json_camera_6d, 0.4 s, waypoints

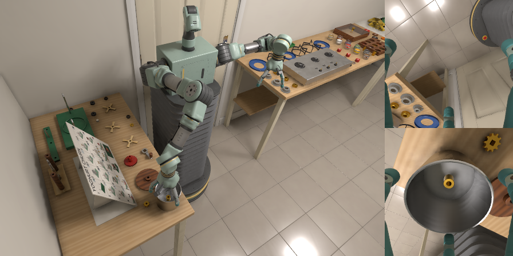R -110 284 1107, -7 67 74, -55 -64 53, 140, tips 0 -78 147, 68 39 147, -68 39 147. L 450 -279 1429, -7 68 73, -85 34 -40, 142, tips 0 82 147, 71 -41 147, -71 -41 147. Base. Camera 1113, 7 -68 -73
{"right": {"position": [-0.110, 0.284, 1.107], "rotation": [-0.831, 0.368, -0.417, -0.551, -0.642, 0.533], "gripper": 0.140, "thumb": [0.000, -0.078, 0.147], "index": [0.068, 0.039, 0.147], "middle": [-0.068, 0.039, 0.147]}, "left": {"position": [0.450, -0.279, 1.429], "rotation": [0.523, 0.649, -0.553, -0.849, 0.341, -0.403], "gripper": 0.142, "thumb": [0.000, 0.082, 0.147], "index": [0.071, -0.041, 0.147], "middle": [-0.071, -0.041, 0.147]}, "base": [0.000, 0.000, 0.000]}

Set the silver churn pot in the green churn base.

{"right": {"position": [-0.112, 0.303, 1.128], "rotation": [-0.832, 0.367, -0.417, -0.551, -0.642, 0.533], "gripper": 0.140, "thumb": [0.000, -0.078, 0.146], "index": [0.068, 0.039, 0.147], "middle": [-0.068, 0.039, 0.147]}, "left": {"position": [0.451, -0.279, 1.429], "rotation": [0.523, 0.649, -0.553, -0.849, 0.341, -0.403], "gripper": 0.142, "thumb": [0.000, 0.082, 0.147], "index": [0.071, -0.041, 0.147], "middle": [-0.071, -0.041, 0.147]}, "base": [0.000, 0.000, 0.000]}
